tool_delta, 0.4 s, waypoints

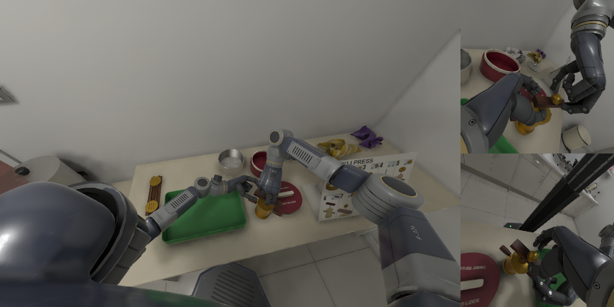R 160 574 281, 1 100 -1, -28 0 -96, 40, tips 15 19 124, 24 74 125, 6 74 125, -10 40 66, -22 40 59. L 115 608 306, 83 30 -47, -49 0 -87, 39, tips 15 -20 124, 24 -74 125, 6 -74 125, -10 -40 66, -22 -39 60. Base. Head 20 49. Camera 760, 0 75 66, 100 0 0

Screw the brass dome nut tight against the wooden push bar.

R501499510500500500476t501521496i499489498m500489497r500500498l500500498 L500500500500500500501t500500500i500499500m500499500l500500500 B500500500
